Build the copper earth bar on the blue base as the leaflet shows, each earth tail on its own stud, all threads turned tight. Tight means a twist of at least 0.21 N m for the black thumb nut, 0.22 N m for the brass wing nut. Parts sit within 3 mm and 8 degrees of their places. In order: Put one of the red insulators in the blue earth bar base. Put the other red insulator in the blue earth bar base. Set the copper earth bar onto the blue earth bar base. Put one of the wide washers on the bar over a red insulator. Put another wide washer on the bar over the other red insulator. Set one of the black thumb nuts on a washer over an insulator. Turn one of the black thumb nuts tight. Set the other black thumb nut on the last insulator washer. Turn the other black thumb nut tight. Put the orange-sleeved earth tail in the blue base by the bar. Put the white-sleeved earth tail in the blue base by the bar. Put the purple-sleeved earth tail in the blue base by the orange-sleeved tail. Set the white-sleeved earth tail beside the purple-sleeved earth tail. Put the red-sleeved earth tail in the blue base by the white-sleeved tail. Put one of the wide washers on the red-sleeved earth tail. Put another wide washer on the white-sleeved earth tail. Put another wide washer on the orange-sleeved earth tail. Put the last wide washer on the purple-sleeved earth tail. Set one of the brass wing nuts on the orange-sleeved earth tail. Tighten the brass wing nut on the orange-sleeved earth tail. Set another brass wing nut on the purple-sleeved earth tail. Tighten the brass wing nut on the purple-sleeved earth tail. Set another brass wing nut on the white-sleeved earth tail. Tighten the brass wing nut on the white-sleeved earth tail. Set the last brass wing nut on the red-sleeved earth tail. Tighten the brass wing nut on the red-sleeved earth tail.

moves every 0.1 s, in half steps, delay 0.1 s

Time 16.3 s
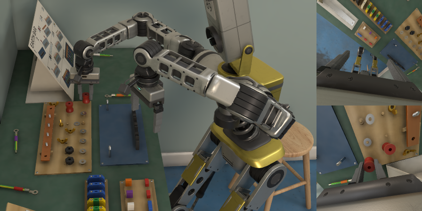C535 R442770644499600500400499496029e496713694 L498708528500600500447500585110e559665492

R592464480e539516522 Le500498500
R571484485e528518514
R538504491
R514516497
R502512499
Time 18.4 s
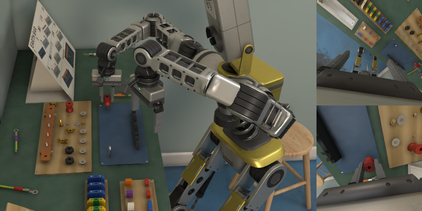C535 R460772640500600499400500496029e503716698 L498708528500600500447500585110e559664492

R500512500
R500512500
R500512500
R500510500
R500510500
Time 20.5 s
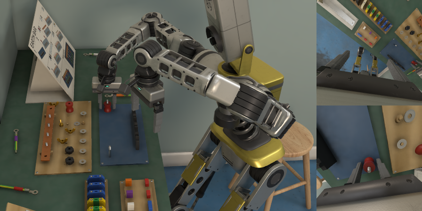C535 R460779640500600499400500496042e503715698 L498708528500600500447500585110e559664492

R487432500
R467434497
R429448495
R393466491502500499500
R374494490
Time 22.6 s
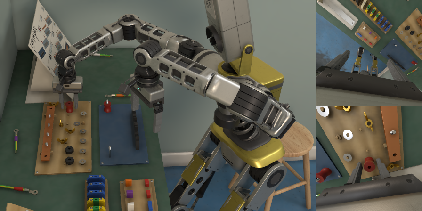C535 R423780638499600500400499496042e479710680 L498708528500600500447500585110e559664492

R500500500500500500482
hold
hold
hold
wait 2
R500486500
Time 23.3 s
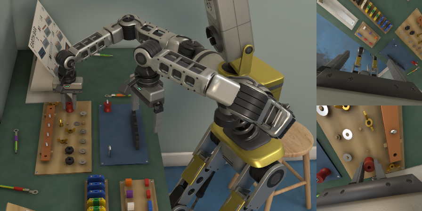C535 R423780638499600500400499496028e479710680 L498708528500600500447500585110e559664492

R501470497
R512456480
R527450458
R547452432
R561458411
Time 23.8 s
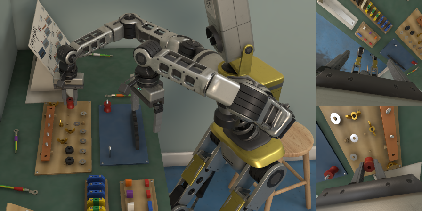C535 R425771633499600500400499496028e480709680 L498708528500600500447500585110e559664492

R568464398e477482469
R570470394e471478459
R572476393e469474451
R572480393
R572482393
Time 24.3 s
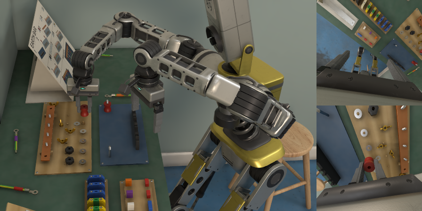C535 R445762604499600501400499496028e472703668 L498708528500600500447500585110e559665492

R574488392
R572496393
R568504398e473482408
R554518419
R538528443
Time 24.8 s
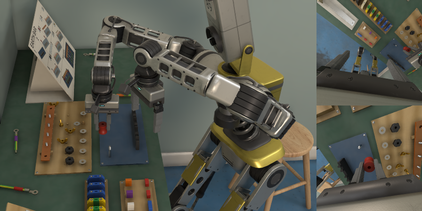C535 R464760576499600501400499496028e464698646 L498708528500600500447500585110e559665492

R519530472
R504524491
R500512500
hold
hold
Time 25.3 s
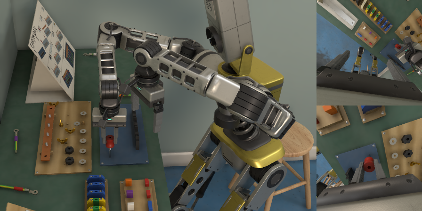C535 R468766571499600500400499496028e463700642 L498708528500600500447500585110e559665492

R498500501
R498502501
R498506501
R500510500
R501512502
R501512502
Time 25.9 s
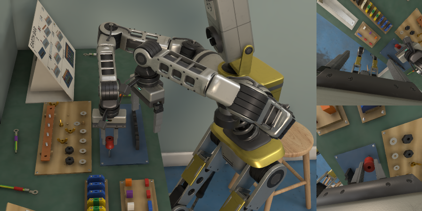C535 R468768571499600500400499496028e463701642 L498708528500600500447500585110e559665492

R500510500
R500510500
R500512500
R500512500
R500512500
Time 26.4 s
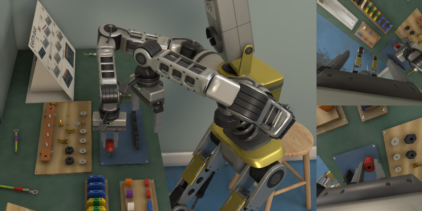C535 R468771571499600500400499496028e463703641 L498708528500600500447500585110e559665492

R500512500
R500510500
R500510500
R500512500
R500512500
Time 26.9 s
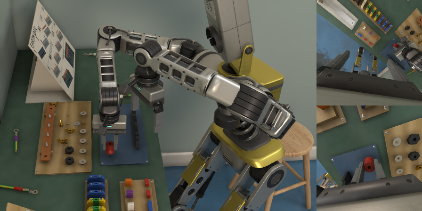C535 R468774571499600500400499496028e463704641 L498708528500600500447500585110e559665492

R500510500
R500510500
R500512500
R500512500
R500512500
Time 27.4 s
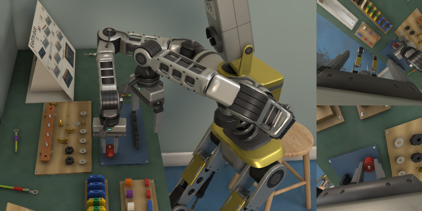C535 R468777571499600500400500496028e462706641 L498708528500600500447500585110e559665492

R500510500
R500510500
R500510500
R500508500
hold
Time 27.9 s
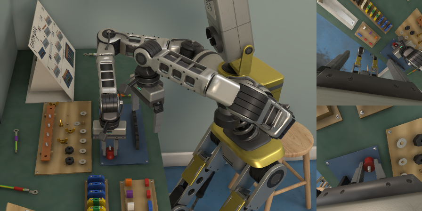C535 R468780571499600500400499496028e462707640 L498708528500600500447500585110e559665492

hold
R500502500499500498514
hold
R500502500500500500500
hold
hold
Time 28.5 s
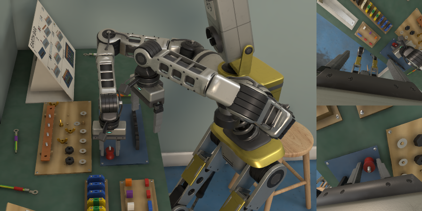C535 R467780571500600500400500496042e462707640 L498708528500600500447500585110e559665492

hold
R500472500
R498446501e504470507
R487438505
R471444513500498500500
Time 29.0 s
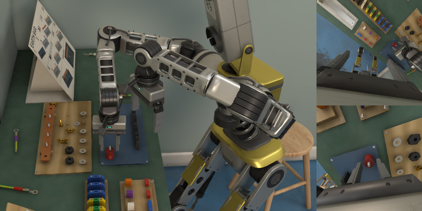C535 R467772571500600500400500496042e463704641 L498708528500600500447500585110e559665492

R444450528
R421458538500498500500
R406468546500496500500
R401480548502496499500
R398488550
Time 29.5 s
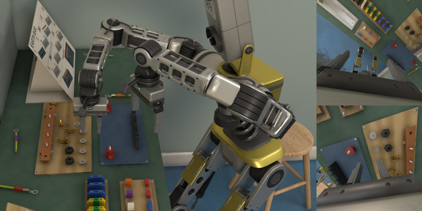C535 R448761580500600500400500493042e465701649 L498708528500600500447500585110e559665492

R397496549500496500500
R398504550e500500500
R399512549501496502500e498502492
R404522545
R412536543501496502500
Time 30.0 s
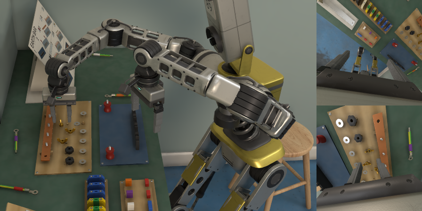C535 R421762593500600500400501491042e465702651 L498708528500600500447500585110e559665492

R435546530
R459550517
R481540508
R495528503
R501514497
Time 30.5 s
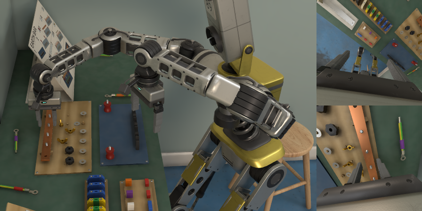C535 R408773600500600500401500489042e463708645 L498708528500600500447500585110e559665492

hold
hold
hold
R500522500498498501500
R500542500
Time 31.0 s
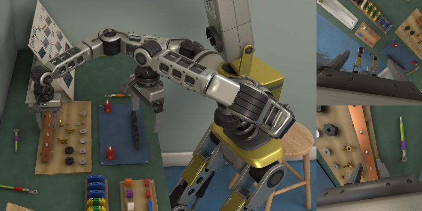C535 R408774599500600500401500489042e463708645 L498708528500600500447500585110e559665492

R501538502
R500518500
R500506500
hold
hold
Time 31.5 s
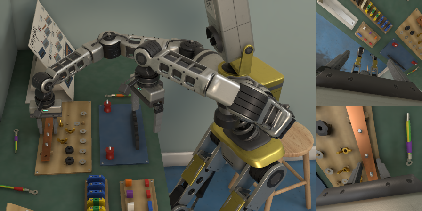C535 R409781599499600500401499488042e463711645 L498708528500600500447500585110e559665492

R500500500500500500460
R500500500500500500460
R500500500500500500471
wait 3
R500484500
R504470500
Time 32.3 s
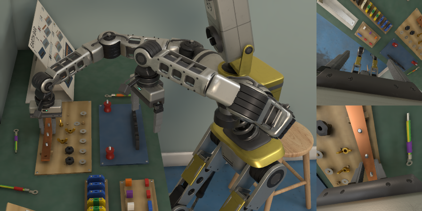C535 R409780600500600500401500488030e463711645 L498708528500600500447500585110e559665492

R519456501
R541448505
R567452507
R589458509
R600466512
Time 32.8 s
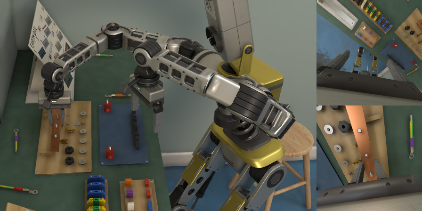C535 R420770601499600500401499488030e465707654 L498708528500600500447500585110e559665492

R604470512
R608478510499500498500e528490553
R609482512
R607488513
R601494511
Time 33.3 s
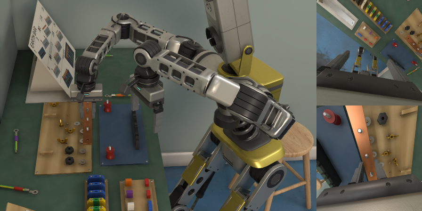C535 R450764604499600499401499489030e475705673 L498708528500600500447500585110e559665492

R582508508
R560520506
R533524503
R512518501
R500508500
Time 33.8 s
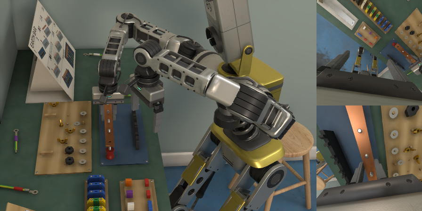C535 R464769606500600499401500488030e477707677 L498708528500600500447500585110e559665492

hold
R500498500
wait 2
R499500498499500498500
R499504498
R499506498
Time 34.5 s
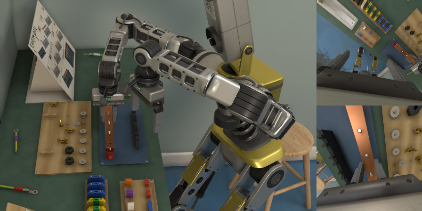C535 R464770606500600499401500489030e477708676 L498708528500600500447500585110e559665492

R502508499
R502508499
R500508500
R500508500
R500508500
